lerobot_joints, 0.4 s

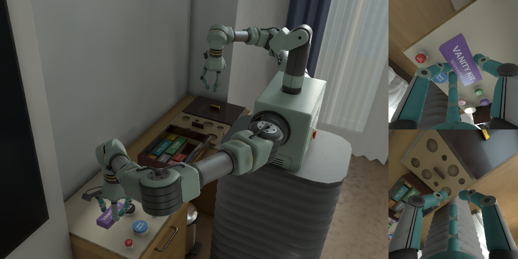R joints 108 64 -95 115 -119 119 -9, 419 -336 228, 0 0 -100, -94 -34 0, 26, tips 0 -21 147, 18 10 147, -18 10 147. L joints 98 71 -109 108 117 -92 -117, 426 413 85, 0 -2 -100, 100 0 0, 34, tips 0 50 147, 11 -6 147, -10 -6 147. Torso joints 361. Base. Camera -150 1165 985, 34 -78 -52, -90 -42 5
{"right_j1.pos": 107.9, "right_j2.pos": 64.2, "right_j3.pos": -95.3, "right_j4.pos": 114.9, "right_j5.pos": -118.8, "right_j6.pos": 118.7, "right_j7.pos": -9.2, "right_grip.pos": 18, "right_thumb_x.pos": 0.0, "right_thumb_y.pos": -21.3, "right_thumb_z.pos": 146.8, "right_index_x.pos": 18.1, "right_index_y.pos": 10.3, "right_index_z.pos": 146.8, "right_middle_x.pos": -18.0, "right_middle_y.pos": 10.3, "right_middle_z.pos": 146.8, "left_j1.pos": 97.5, "left_j2.pos": 71.2, "left_j3.pos": -109.2, "left_j4.pos": 107.5, "left_j5.pos": 116.8, "left_j6.pos": -91.6, "left_j7.pos": -116.9, "left_grip.pos": 24, "left_thumb_x.pos": 0.0, "left_thumb_y.pos": 50.4, "left_thumb_z.pos": 146.9, "left_index_x.pos": 10.9, "left_index_y.pos": -6.4, "left_index_z.pos": 146.6, "left_middle_x.pos": -9.8, "left_middle_y.pos": -6.3, "left_middle_z.pos": 146.8, "t1.pos": 361.1, "forward.pos": 0.0, "left.pos": 0.0, "turn_left.pos": 0.0}

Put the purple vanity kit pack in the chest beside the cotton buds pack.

{"right_j1.pos": 107.9, "right_j2.pos": 64.2, "right_j3.pos": -95.3, "right_j4.pos": 114.9, "right_j5.pos": -118.8, "right_j6.pos": 118.7, "right_j7.pos": -9.2, "right_grip.pos": 18, "right_thumb_x.pos": 0.0, "right_thumb_y.pos": -21.8, "right_thumb_z.pos": 146.9, "right_index_x.pos": 18.4, "right_index_y.pos": 10.3, "right_index_z.pos": 146.9, "right_middle_x.pos": -18.4, "right_middle_y.pos": 10.4, "right_middle_z.pos": 146.9, "left_j1.pos": 102.7, "left_j2.pos": 62.8, "left_j3.pos": -108.6, "left_j4.pos": 116.3, "left_j5.pos": 121.9, "left_j6.pos": -95.8, "left_j7.pos": -98.7, "left_grip.pos": 21, "left_thumb_x.pos": 0.0, "left_thumb_y.pos": 47.3, "left_thumb_z.pos": 146.7, "left_index_x.pos": 10.9, "left_index_y.pos": -4.8, "left_index_z.pos": 146.1, "left_middle_x.pos": -9.6, "left_middle_y.pos": -4.6, "left_middle_z.pos": 146.8, "t1.pos": 361.1, "forward.pos": 0.0, "left.pos": 0.0, "turn_left.pos": 0.0}
